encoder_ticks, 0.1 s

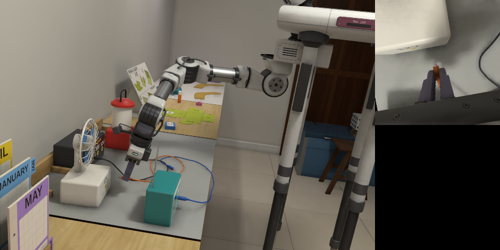R joints -24 95 -109 79 -98 70 -95, 580 543 846, 25 9 -96, 36 -93 0, 10. Torso joints 667. Base. Camera 38 1517 1367, 33 -90 -28, -92 -37 11
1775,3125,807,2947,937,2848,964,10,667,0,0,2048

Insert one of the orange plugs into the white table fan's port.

1756,3119,806,2915,937,2853,983,0,667,0,0,2048
